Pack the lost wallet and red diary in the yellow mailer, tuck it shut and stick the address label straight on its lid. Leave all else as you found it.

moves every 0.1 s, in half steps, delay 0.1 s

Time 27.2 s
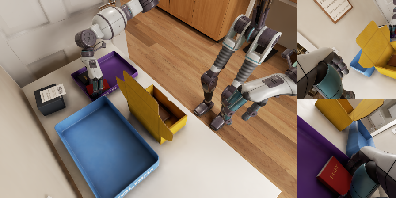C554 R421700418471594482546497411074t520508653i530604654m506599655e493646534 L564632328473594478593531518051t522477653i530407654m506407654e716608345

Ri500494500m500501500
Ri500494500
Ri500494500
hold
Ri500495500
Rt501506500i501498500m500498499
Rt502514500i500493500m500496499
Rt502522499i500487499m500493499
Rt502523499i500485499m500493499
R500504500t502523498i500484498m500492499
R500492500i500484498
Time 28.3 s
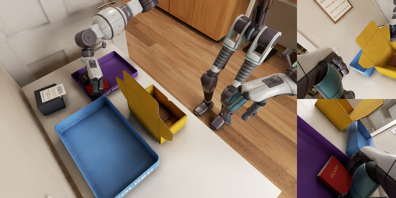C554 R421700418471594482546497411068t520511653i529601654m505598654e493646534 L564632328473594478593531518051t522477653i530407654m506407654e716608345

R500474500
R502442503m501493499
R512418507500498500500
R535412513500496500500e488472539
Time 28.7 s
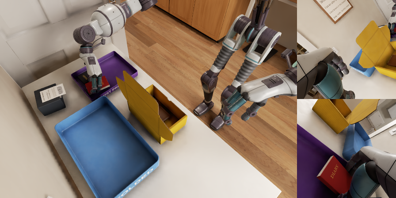C554 R422690419471594482546498411049t521523652i529592653m506593653e492643537 L564632328473594478593531518051t522477653i530407654m506407654e716608345

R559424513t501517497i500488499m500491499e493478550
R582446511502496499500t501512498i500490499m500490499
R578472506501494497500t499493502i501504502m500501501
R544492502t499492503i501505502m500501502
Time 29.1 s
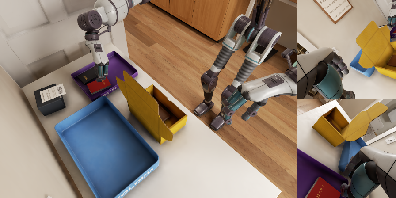C554 R435678421471594482549498413021t523540650i529579652m506584652e491640545 L564632328473594478593531518051t522477653i530407654m506407654e716607345

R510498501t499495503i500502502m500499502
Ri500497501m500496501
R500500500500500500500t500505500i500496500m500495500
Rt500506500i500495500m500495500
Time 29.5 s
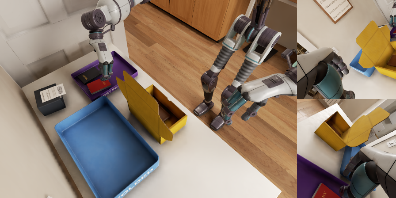C554 R438677421472594481550498413029t522534653i530582655m506583655e492641548 L564632328473594478593531518051t522477653i530407654m506407654e716608345

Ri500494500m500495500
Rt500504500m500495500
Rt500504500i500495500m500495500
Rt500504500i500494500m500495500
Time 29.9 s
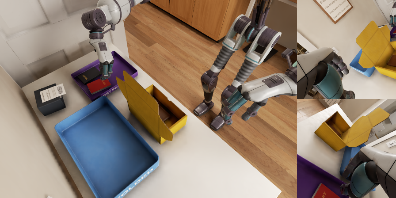C554 R439677421472594481550498413017t522539653i530576655m506577655e492640548 L564632328473594478593531518051t522477653i530407654m506407654e716608345

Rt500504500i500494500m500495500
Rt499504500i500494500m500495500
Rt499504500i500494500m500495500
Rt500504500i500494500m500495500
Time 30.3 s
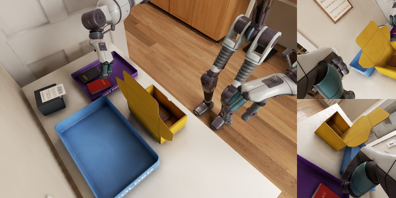C554 R439677421472594481550498413006t521544653i530569655m506571655e492640548 L564632328473594478593531518051t522477653i530407654m506407654e716608345

Rt500505500i500495500m500494500
R498502501t500497500i500506500m500504500
Rt500493500i500511500m500509500
R498504501t500489500i500516501m500513500
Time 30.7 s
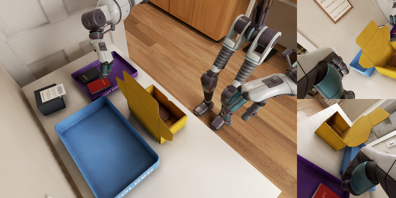C554 R438677421472594481550498413007t521544653i530571655m506572655e492641548 L564632328473594478593531518051t522477653i530407654m506407654e716608345

R497504502t500488500i500513500m500513500
R497506502t500488500i500512499m500512500
R495506503t500488500i500511499m500512500
R493508504t500488500i500512500m500511500
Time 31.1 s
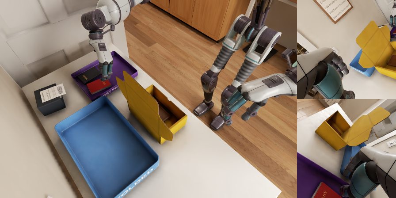C554 R438678421472594481550498413037t521530653i530587655m506587655e492641548 L564632328473594478593531518051t522477653i530407654m506407654e716608345

R491510504t500488500i500511500m500511500
R491512504t500488500i500511500m500511500
R490514507t500488500i500511500m500511500
R488516508t500488500i500511500m500511500
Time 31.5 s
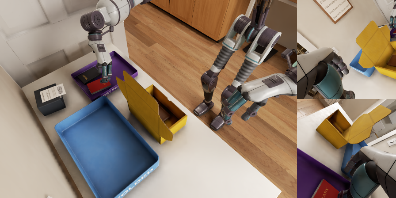C554 R436680422472594481550498413061t521517653i530599655m506599655e492641548 L564632328473594478593531518051t522477653i530407654m506407654e716608345

R487518509t500489500i500511500m500511500
R488518508
R488520508
R488520508500502500500
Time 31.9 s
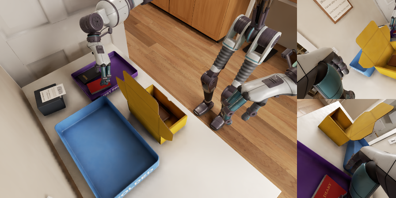C554 R433684424472594481550498413085t521505653i530611655m506611655e493642548 L564632328473594478593531518051t522477653i530407654m506407654e716608345

R490518507
R492516506
R493516504
R493514504
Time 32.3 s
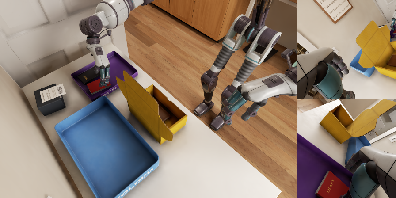C554 R431688425472594481549498413086t521505653i530611655m506611655e493643548 L564632328473594478593531518051t522477653i530407654m506407654e716608345

R495512503
R497510502
R498508501
R498504501
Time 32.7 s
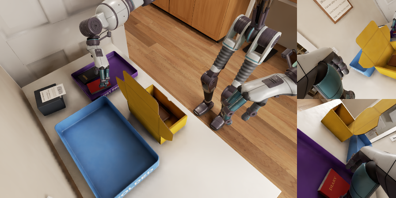C554 R430690426472594481549498413086t521505653i530611655m506611655e494644548 L564632328473594478593531518051t522477653i530407654m506407654e716608345

R497504502
hold
hold
hold
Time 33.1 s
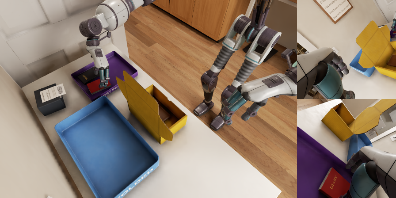C554 R430691426472594481549498413087t521505653i530611655m506611655e494644548 L564632328473594478593531518051t522477653i530407654m506407654e716608345

R497510502
R496522505
R498534504
R500536500
R502534499
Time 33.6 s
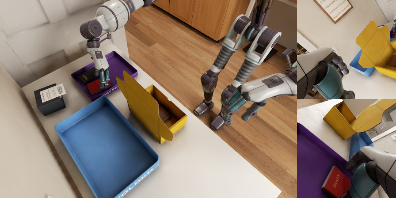C554 R429696427472594481549498413087t521505653i530611655m506611655e495646547 L564632328473594478593531518051t522477653i530407654m506407654e716608345

R500526500
R500514500
hold
R502502499
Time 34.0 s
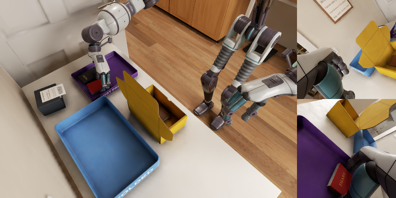C554 R429700427472594481549498413087t521505653i530611655m506611655e496648547 L564632328473594478593531518051t522477653i530407654m506407654e716608345

L500500500
R500502500
Rt501500500
Rt501503500i500497500m500497500
R500504500499500498500t500505500i500496500m500495500
hold
R500504500497500499500i500496500m500495500
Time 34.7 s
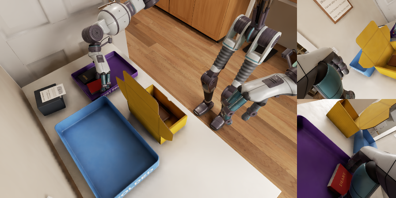C554 R429700427472594481549497413084t521505653i530610655m506609655e496648547 L564632328473594478593531518051t522477653i530407654m506407654e716608345

R499496498t501505500i500495500m500495500
R499482498m500495500
R500456500t501504500i500495500m500495500
R505430504t501504500i500495500m500495500e485470517
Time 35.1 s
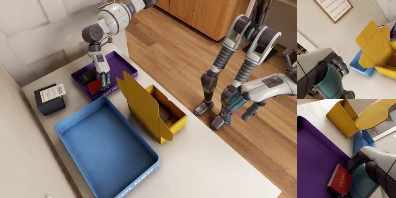C554 R429699427472594480549497413074t521510653i530605655m506603655e496648547 L564632328473594478593531518051t522477653i530407654m506407654e716608345

R520418508500498500500t500505500i500495500m500495500
R542414508500496500500t500505500i500495500m500494500
R569428502502496499500t500504500i500495500m500494500
R589446496502496499500t500504500i500495500m500494500
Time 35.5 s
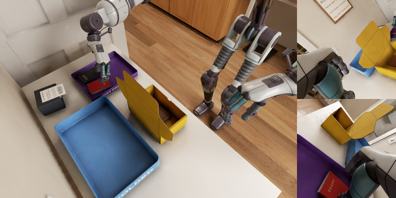C554 R434683428472594480550497413063t521515653i530599655m506597655e493642553 L564632328473594478593531518051t522477653i530407654m506407654e716607345

R603462492500494500500t500504500i500495500m500494500
R609468490499494498500t500504500i500495500m500494500
R609468490501494497500t500504500i500495500m500494500
R606470490502494499500t500504500i500495500m500494500
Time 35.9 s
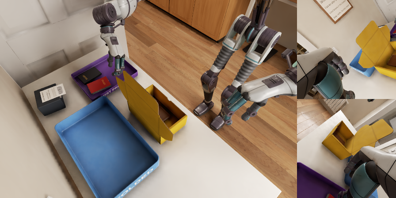C554 R455673426472594479553497415051t521519653i530593655m506589655e495641560 L564632328473594478593531518051t522477653i530407654m506407654e716607345

R604472479499494498500t500505500i500495500m500494500
R599478461499494498500t500505500i500494500m500494500
R589486439501494497500t500505500i500494500m500494500e493512447
R576494419502494499500t500505500i500494500m500494500
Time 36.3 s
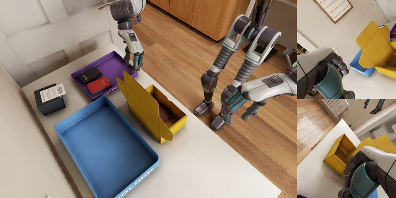C554 R477668422473594478556497417039t521524653i529586655m506582655e495642559 L564632328473594478593531518051t522477653i530407654m506407654e716607345

R566498408500494500500t500505500i500494500m500494500
R561500404500494500500t500505500i500494500m500494500
R560500405500494500500t500505500i500494500m500494500
R560502405t500505500i500494500m500494500
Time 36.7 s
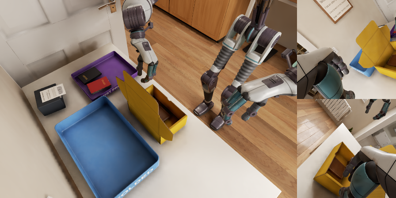C554 R493667400474594478560498420025t521531653i529578655m506574655e494647536 L564632328473594478593531518051t522477653i530407654m506407654e716608345

R558514406500496500500t500505500i500494500m500494500
R551528411t500506500i500494500m500494500
R543534428t500506500i500494500
R529528450497498499500t500506500i500494500m500497499
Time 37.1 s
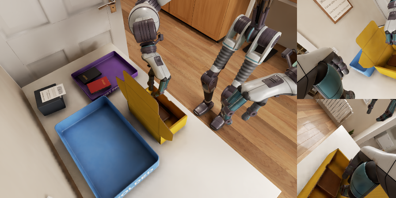C554 R504671381475594478562498421011t522537653i529571655m506567655e498651517 L564632328473594478593531518051t522477653i530407654m506407654e716608345

R514518474t500506500i500494500
R504508492t500506500
Rt500506500
Rt500506500
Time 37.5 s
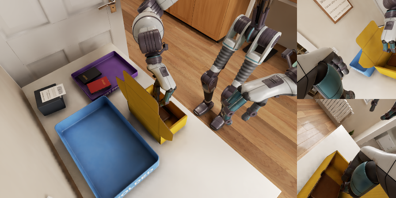C554 R507674376475594477562498422001t522543653i529565655m506565654e499652514 L564632328473594478593531518051t522477653i530407654m506407654e716608345

R500502500t500506500
Rt500502499i500499499
R497500502t500503499i500497499m500499500
R491500516t500492500i501509501m499510502
